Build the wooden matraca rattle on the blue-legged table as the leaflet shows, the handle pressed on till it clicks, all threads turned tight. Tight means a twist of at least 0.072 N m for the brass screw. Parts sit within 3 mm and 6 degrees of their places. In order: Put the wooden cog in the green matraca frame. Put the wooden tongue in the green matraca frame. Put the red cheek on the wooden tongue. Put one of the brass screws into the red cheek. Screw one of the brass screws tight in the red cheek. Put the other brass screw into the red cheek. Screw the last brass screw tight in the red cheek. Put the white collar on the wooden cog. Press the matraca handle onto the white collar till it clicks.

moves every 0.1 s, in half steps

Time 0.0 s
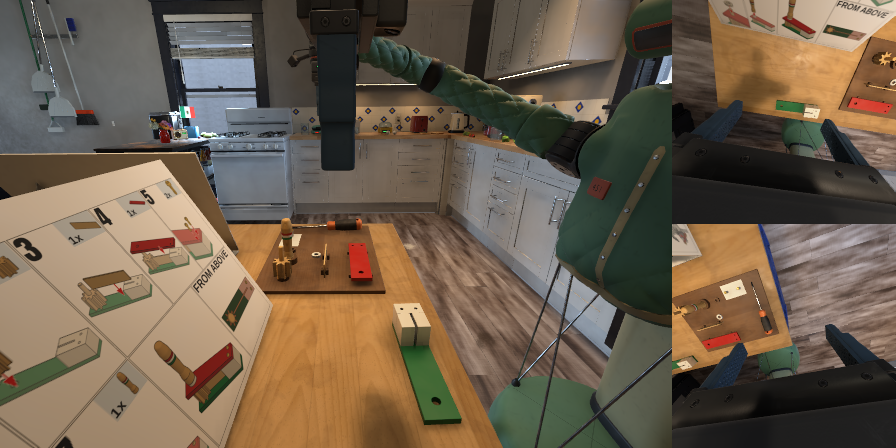C520 R492502478500600500505500600110e591467555 L503509311500600500505500600110e604475237

R502498502 L502496502500500500460
L498500512500500500460
L493508528500500500460
L487516550500500500465
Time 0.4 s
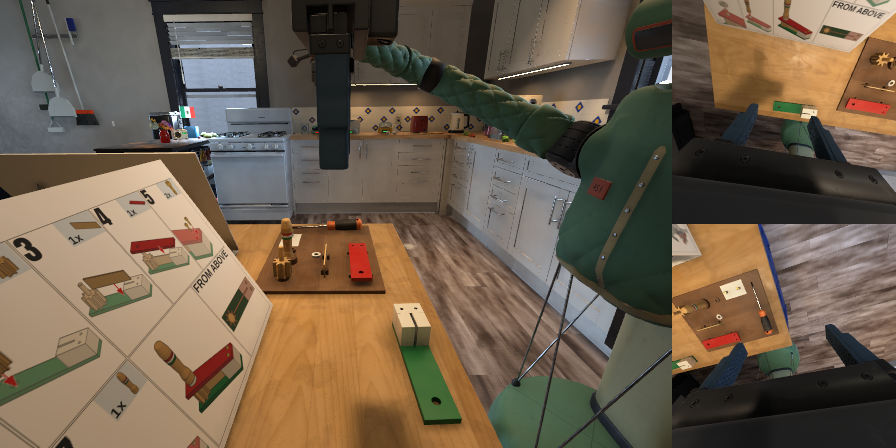C520 R492502477500600500505500600110e591467555 L502511315500600500505500600059e602475238

L479520566500498500500
L474526581e441482553
L470532593e433480563
R504496502 L468536603500498502500e425486569
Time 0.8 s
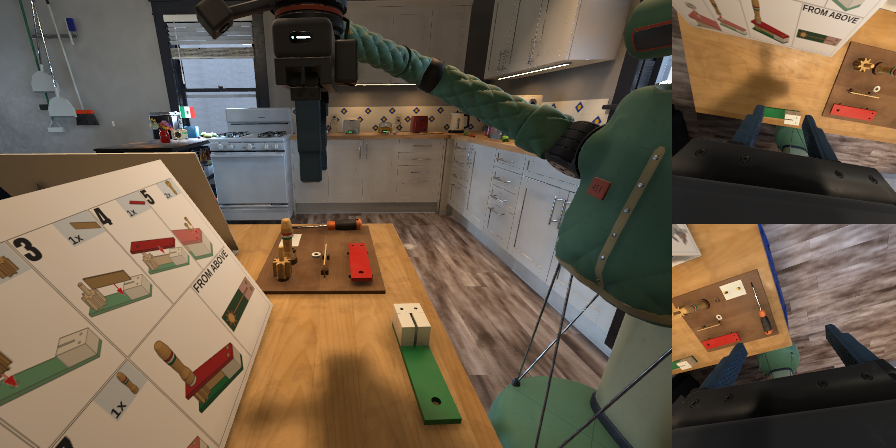C520 R492502478500600500505500600110e591467555 L495517332501600500504500600054e592472247

L464540607e420492578
L462540609e420494584
L462540609500498500500e420498588
L464540607e424502588
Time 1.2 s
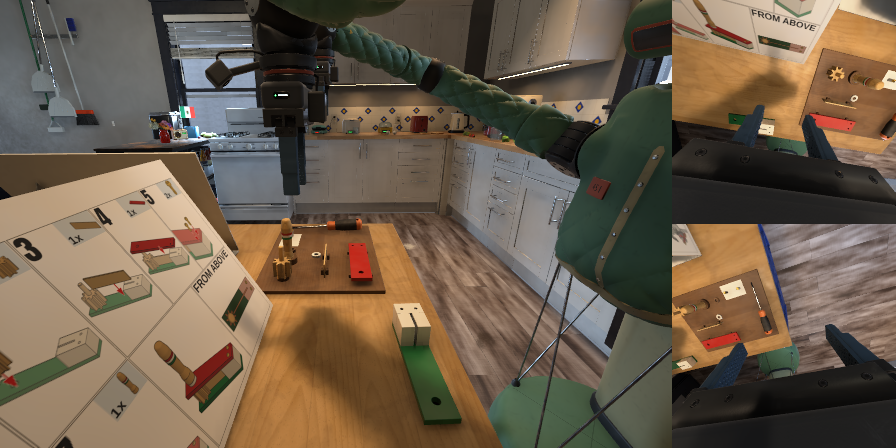C520 R492502478500600500505500600110e591467555 L486526354501600499502501600054e578469262

L464542607500498502500e426508591
L466544603500498502500e430514589
L468544597502498502500e434520587
L472546585502498502500e440522581
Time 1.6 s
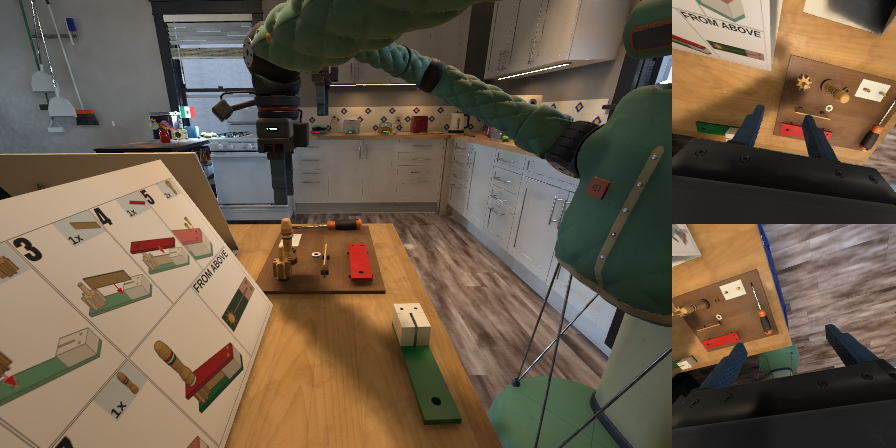C520 R492502478500600500505500600110e591467555 L479537376500600500501500600054e564470279

L477546566e451526567
L485540544
L493532526
L498520510500498500500
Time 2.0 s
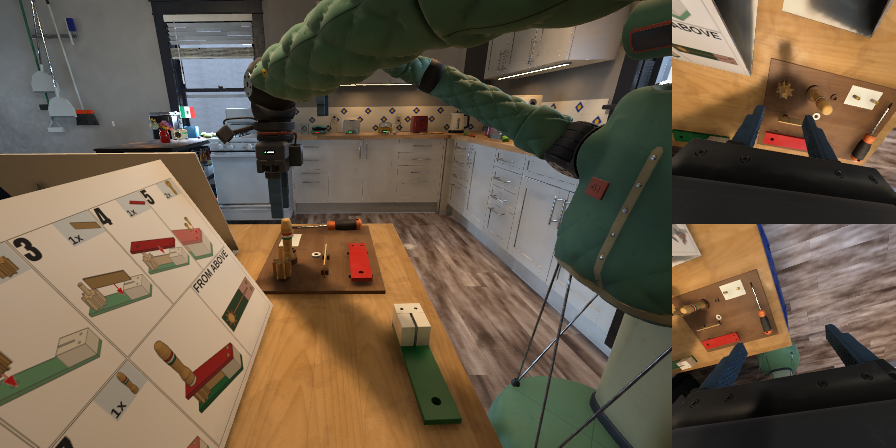C520 R492502478500600500505500600110e591467555 L475545384500600500500500600054e558473288

L500512504
L502506500
L502504500
L502500498
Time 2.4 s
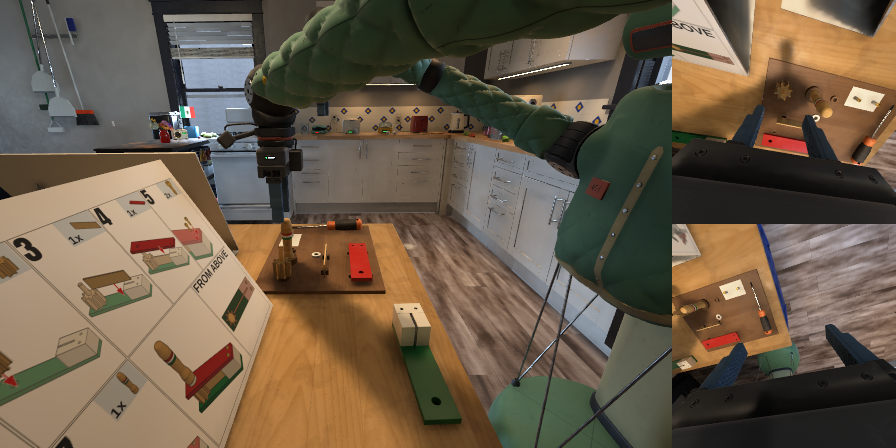C520 R492502478500600500505500600110e591467555 L475547385500600499500501600054e557474289

hold
hold
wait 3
L504494496
hold
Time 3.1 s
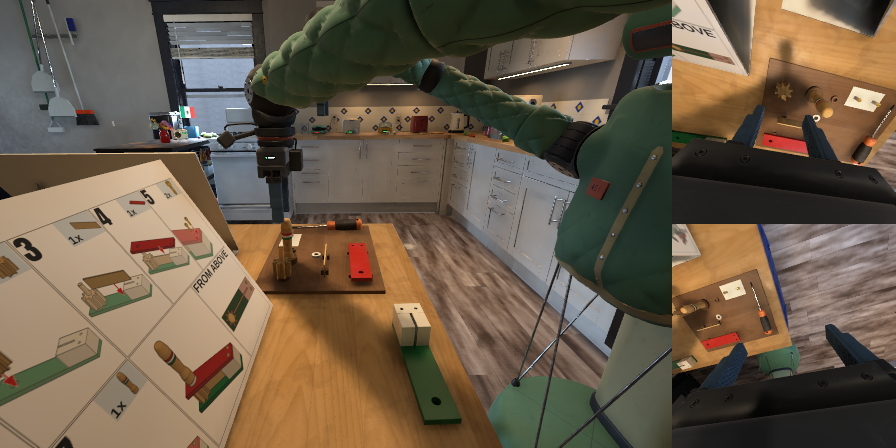C520 R492502478500600500505500600110e591467555 L475546385500600499500501600054e557474288

hold
hold
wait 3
L500514498
L498534496e484524510
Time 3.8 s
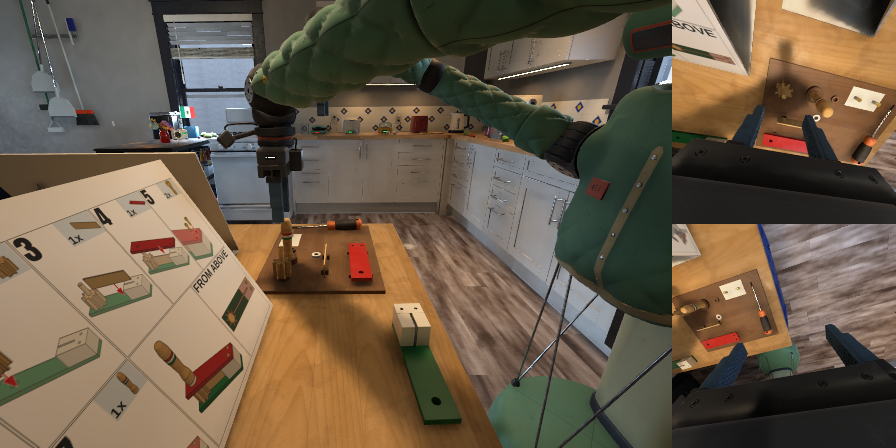C520 R492502478500600500505500600110e591467555 L475547385500600499500501600054e557475288

L496560496e480534510
L494570496e478540512
L496576496500502500500e476546512
L500570496e478544510
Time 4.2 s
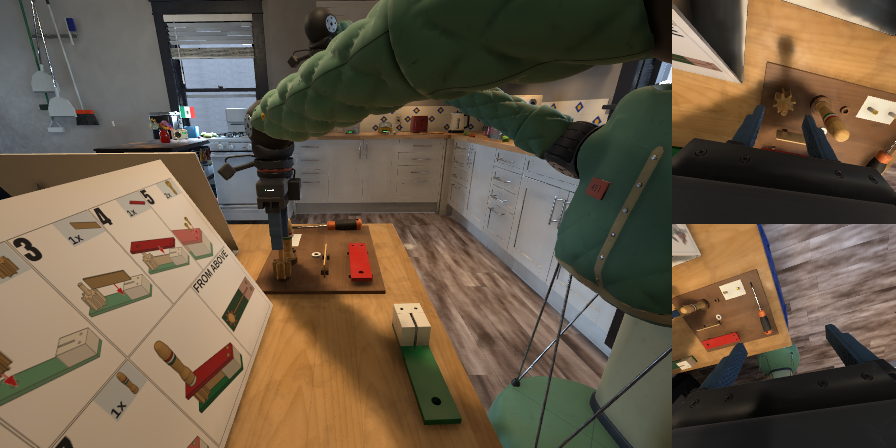C520 R492502478500600500505500600110e591467555 L474562384500600499500501600054e554481289

L502560498e480540510
L502552498e482536512
L502534500e486526512
L502522498
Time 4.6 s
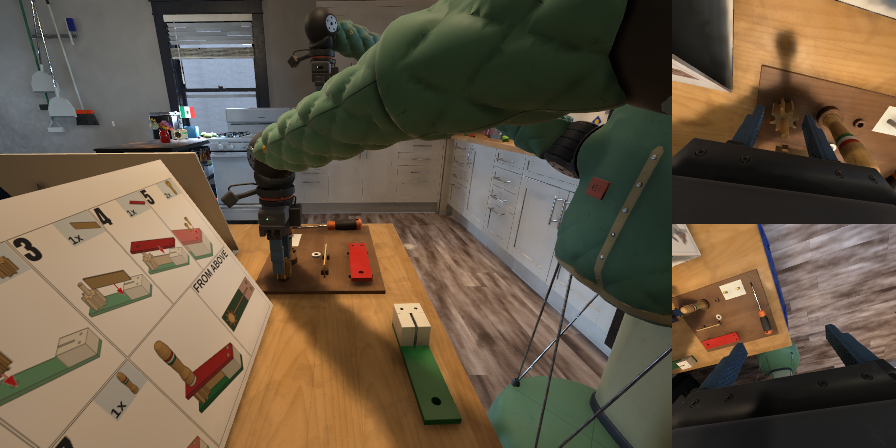C520 R492502478500600500505500600110e591467555 L474573384500600499500501600054e552485289

L502508498
hold
hold
L502496500502500500460
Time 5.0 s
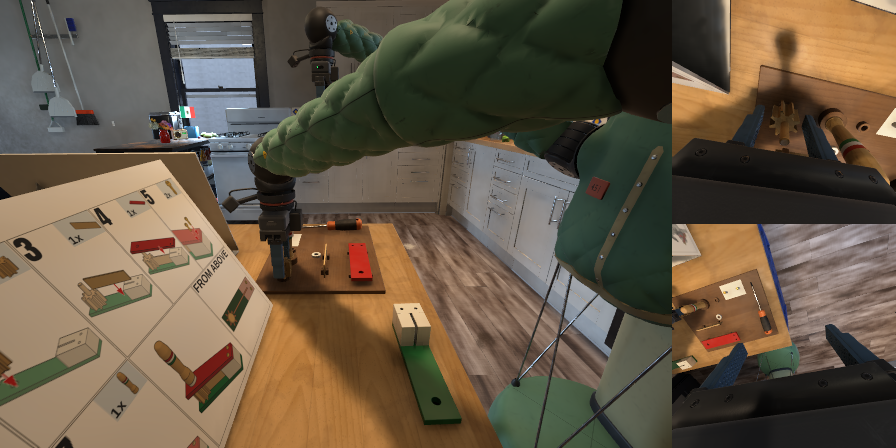C520 R492502478500600500505500600110e591467555 L474575384500600499500501600054e552486289

L502496500502500500460
L502496498500500500460
L502496498500500502460
L502498498500500502465
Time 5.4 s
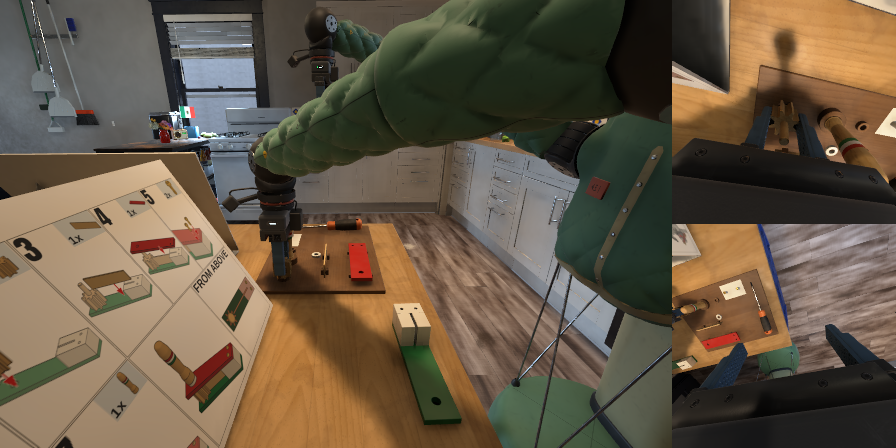C520 R492502478500600500505500600110e591467555 L474575384500600500500500600035e552486289

L502498498500500500500
hold
hold
L504480496
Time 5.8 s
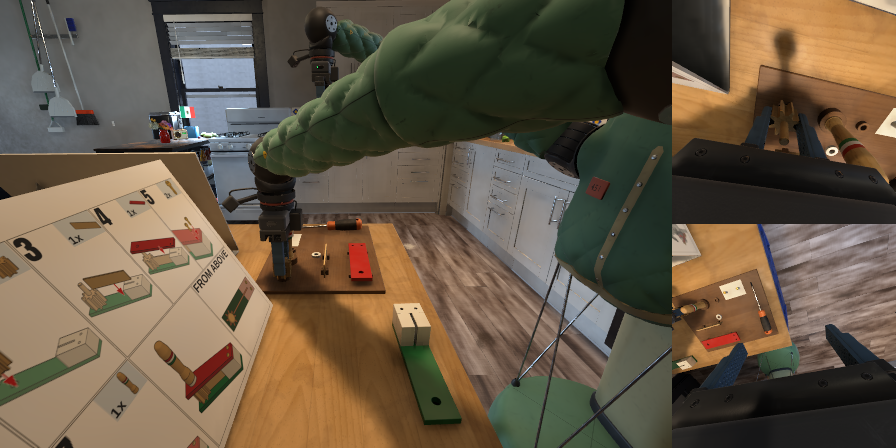C520 R492502478500600500505500600110e591467555 L474575384500600500500500600035e552486289

L508462490
L520452476
L535454457500498500500e521484468
L551460435e535484445
